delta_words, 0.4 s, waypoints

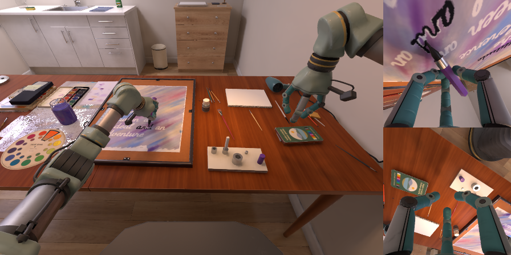R 324 330 425, 0 100 0, -100 0 5, 34, tips 0 -25 146, 22 13 147, -22 13 147. L -186 496 655, 14 77 63, -97 0 22, 10, tips 0 20 146, 5 -8 143, -7 -8 143. Base. Head 0 42. Camera 1309, 0 67 74, 100 0 0

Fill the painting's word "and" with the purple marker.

R open 1t500500500i500500500m500501500 L left 2 near 10 tipaway 0 close 10t500477487i485515487m514512490 B500500500
